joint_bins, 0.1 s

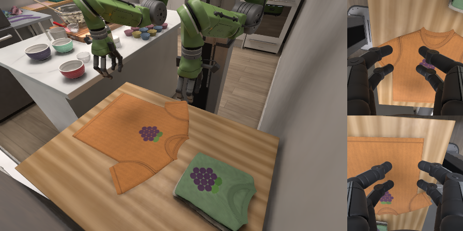R joints 8 -32 54 92 62 -150 -130, 384 -238 184, -1 0 -100, -100 -9 1, 42, tips 18 -29 146, 18 29 146, -18 29 146, -18 -29 146. L joints -15 -44 66 88 125 141 -35, 353 126 185, -1 0 -100, 100 9 -1, 42, tips 18 29 146, 18 -28 147, -18 -28 147, -18 28 147. Torso joints 847. Base. Camera 799 332 578, -59 -37 -72, -51 86 -2

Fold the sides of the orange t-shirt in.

128 128 128 128 128 128 128 85 128 128 128 128 128 128 128 128 128 128 128 128 128 128 128 128 128 128 128 85 128 128 128 128 128 128 128 128 128 128 128 128 128 135 127 125
